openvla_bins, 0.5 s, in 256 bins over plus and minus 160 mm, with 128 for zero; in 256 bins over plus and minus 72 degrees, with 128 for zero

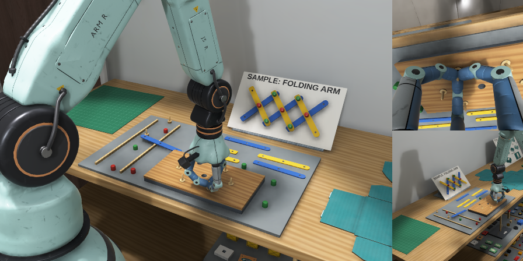R 32 138 965, 2 88 48, -35 -44 83, 1, tips 0 -8 132, 8 4 132, -8 4 132. Base. Camera 618, -1 -88 -47

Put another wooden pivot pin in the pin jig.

128 132 130 128 128 128 0 128 128 128 128 128 128 128 128 128 128 128 128
